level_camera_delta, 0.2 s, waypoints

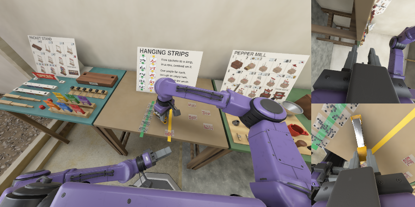R 48 490 313, 5 100 -5, 74 0 67, 20. L 61 546 149, 92 0 38, 0 -100 0, 30. Base. Camera 1307, 0 76 64, 100 0 0

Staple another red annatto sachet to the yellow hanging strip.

R503501494500485500481 L500500500 B500500500
